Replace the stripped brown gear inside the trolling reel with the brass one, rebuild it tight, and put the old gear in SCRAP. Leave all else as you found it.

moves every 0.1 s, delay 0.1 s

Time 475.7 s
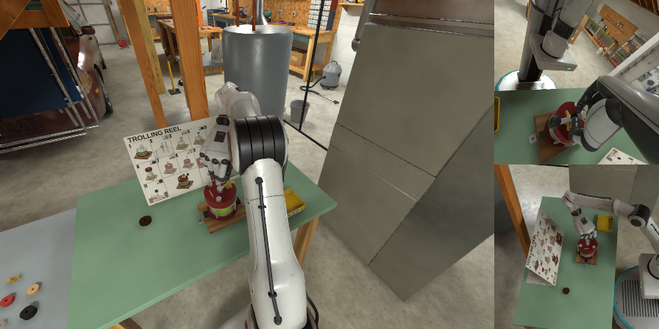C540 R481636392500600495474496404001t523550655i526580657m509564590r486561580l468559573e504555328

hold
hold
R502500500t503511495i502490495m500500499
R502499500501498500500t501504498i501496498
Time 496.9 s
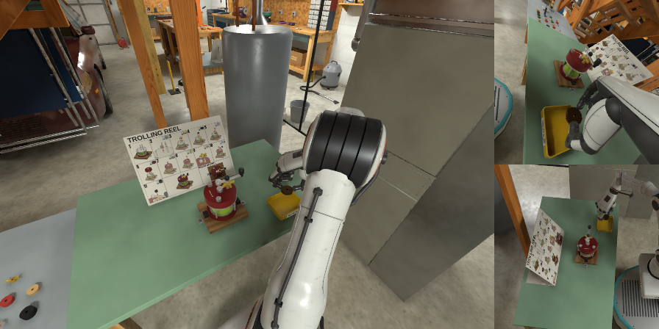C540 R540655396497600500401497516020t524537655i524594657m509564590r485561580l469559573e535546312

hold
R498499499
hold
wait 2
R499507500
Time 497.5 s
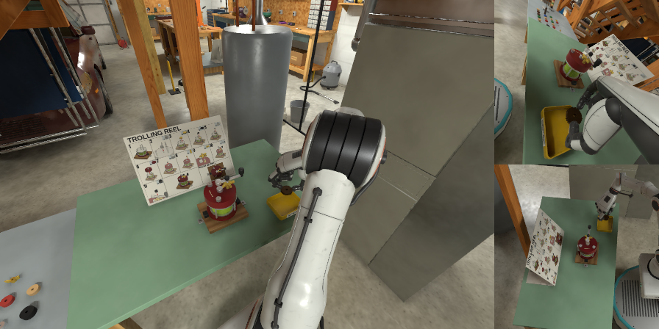C540 R540655396497600500401497516020t524537655i524594657m509564590r485561580l469559573e534546312

R498517501
R498526501
R498530501
R499531500
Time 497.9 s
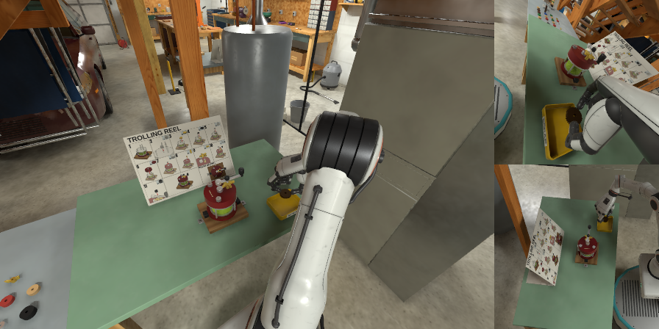C540 R539662397497600499401497517020t524537655i524594657m509564590r485561580l469559573e536548315

R499527500
R499522499
R499516499
R500511499t502514495i502488496m500500499r500500499l501500499
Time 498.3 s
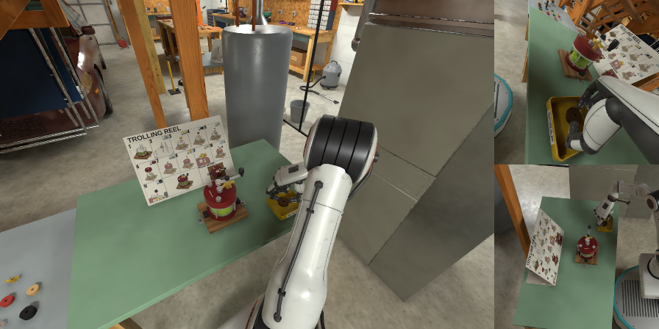C540 R539675397497600499401497516020t524537655i524594657m509564590r485561580l469559573e538552320

R500507499
hold
hold
R500501499t501510496i502490496
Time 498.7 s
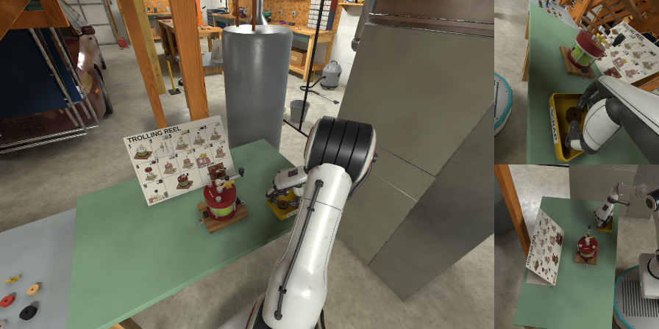C540 R539679397497600500401497516020t524538655i524595657m509564589r485561580l469559572e539553322

Rt500503499i500497499
Rt500499500i500501500
R500499499t500498500
R500493499t500497500i500502500
R499484499t500497500i500503500
R499473500m500498507r500497504l501498505
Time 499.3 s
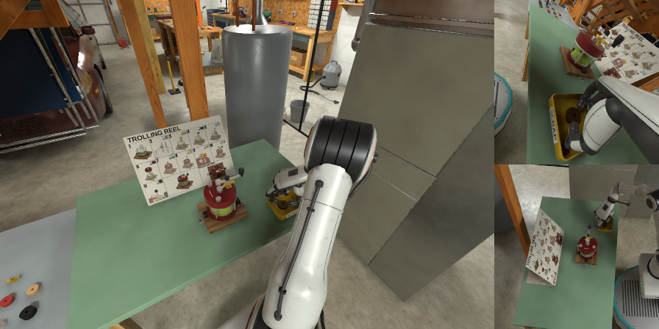C540 R539677397497600500401497516023t524536655i524597657m509564589r485561580l469559572e538553321

R500465499m500499508r500497509l500498504
R502459495i500500499m500500508r500499507l501497508
R504458491t500499500i500501499m500500508r500499504l501499505
R506457487t498494507i498507507m500499507r500500503l500500504
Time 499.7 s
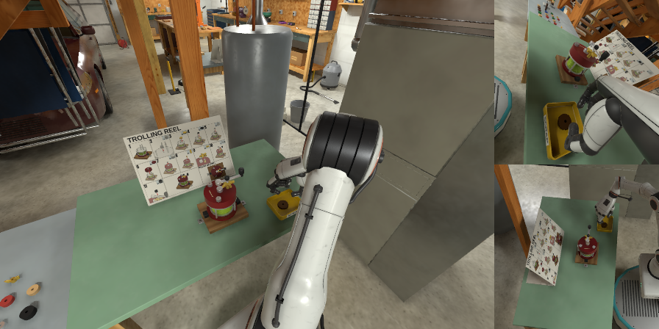C540 R540661396498600501401498516025t524534655i524598657m509563598r486558588l469556579e536548315

R508457483t496490514i498507512m500499505r500500503l500500502
R509459482t495493512m500500503r500500503l501500502
R509463483t497498505i499504506r500500503l501500502
R507472487t500499502l501500502
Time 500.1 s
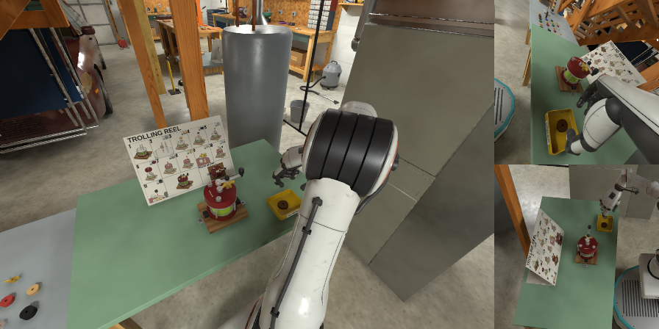C540 R543643389498600501401497517038t519525668i522606668m509562605r486558591l469556583e532542304

R505482491t502499501r500499502
R502492496l500499501
hold
hold
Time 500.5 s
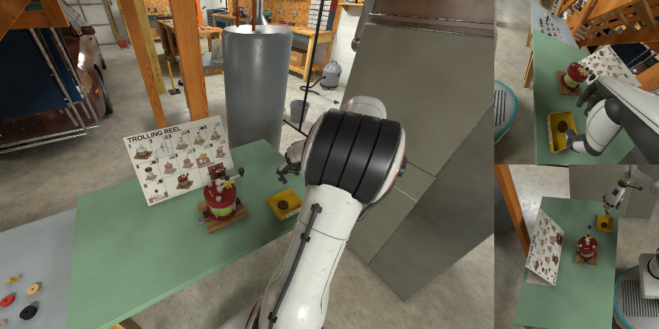C540 R545636386497600501401497516040t521524669i521609670m509562605r486557594l469555584e531540300

R499499499l501500500
hold
hold
hold
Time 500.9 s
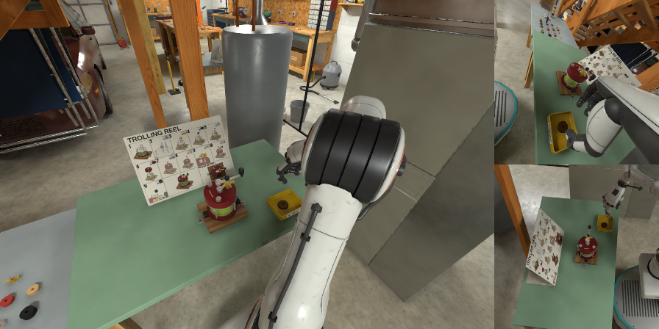C540 R545636386497600500401497516040t521524669i521609670m509562605r486557594l470555585e531540300

hold
hold
hold
hold
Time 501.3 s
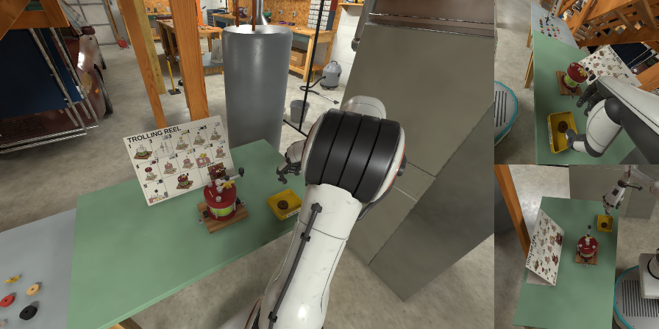C540 R545636386497600500401497516040t521524669i521609670m509562605r486557594l470555585e531540300

hold
hold
hold
hold
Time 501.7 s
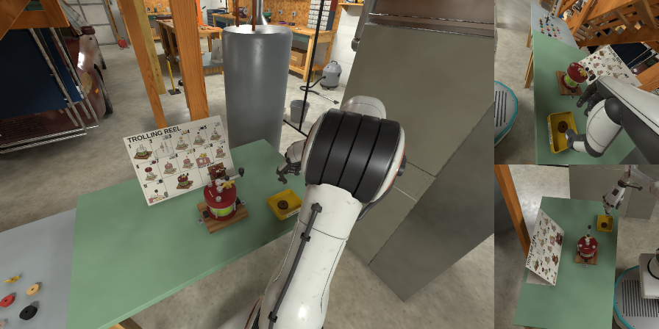C540 R545636386497600500401497516040t521524669i521609670m509562605r486557594l470555585e531540300

done
